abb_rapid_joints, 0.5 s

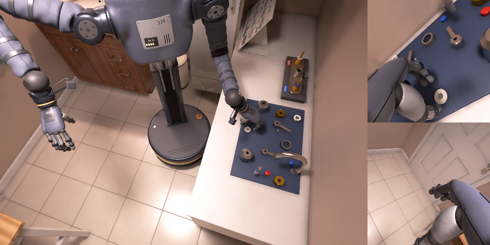R joints 22 122 -52 138 51 -23 61, 351 -409 323, 0 0 -100, 100 0 0, 96, tips 15 -12 123, 21 106 124, 4 106 125, -13 107 122, -28 104 102. L joints -15 12 -2 113 -23 -83 66, 372 351 59, -3 2 -100, -50 -87 0, 43, tips 15 -18 125, 24 -76 126, 7 -76 125, -10 -40 66, -22 -39 60. Torso joints 834. Base. Camera 800 0 1011, -49 3 -87, 21 97 -8
T_ROB_R: MoveAbsJ [22.3,122.5,-52.0,137.8,51.4,-22.8,61.2], vmax, fine, tool0;
T_ROB_R: g_MoveTo 96.0;
T_ROB_R: Set_thumb [14.9,-12.1,123.1];
T_ROB_R: Set_index [21.1,105.7,124.2];
T_ROB_R: Set_middle [3.9,106.3,125.3];
T_ROB_R: Set_ring [-12.5,106.7,121.6];
T_ROB_R: Set_little [-28.2,104.4,102.2];
T_ROB_L: MoveAbsJ [-15.4,12.4,-1.9,112.9,-23.4,-83.1,66.0], vmax, fine, tool0;
T_ROB_L: g_MoveTo 42.9;
T_ROB_L: Set_thumb [15.2,-18.2,124.5];
T_ROB_L: Set_index [24.1,-76.0,125.6];
T_ROB_L: Set_middle [6.6,-76.2,125.4];
T_ROB_L: Set_ring [-10.0,-40.2,65.8];
T_ROB_L: Set_little [-21.7,-38.7,59.8];
Set_torso [833.8];
Set_base [0.0,0.0,0.0];

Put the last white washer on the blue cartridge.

T_ROB_R: Set_thumb [14.9,-12.0,123.1];
T_ROB_L: MoveAbsJ [-15.8,12.1,-2.1,111.4,-23.8,-81.4,66.8], vmax, fine, tool0;
T_ROB_L: g_MoveTo 43.0;
T_ROB_L: Set_thumb [15.3,-18.0,124.5];
T_ROB_L: Set_middle [6.6,-76.2,125.3];
T_ROB_L: Set_little [-21.5,-38.7,59.8];
